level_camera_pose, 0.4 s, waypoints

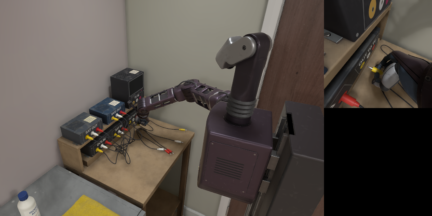R -124 773 1084, -48 87 -6, 46 31 84, 1, tips 14 29 89, 16 47 91, 6 37 53, -8 36 47, -18 35 43. Base. Camera 1619, 1 51 86, 100 -3 0
R469693521452587494546531584001t500500500i500500500m500500500r500500500l500500500 B500500500

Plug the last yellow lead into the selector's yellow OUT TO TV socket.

R467694522451587497551531580000t502511495i502489494
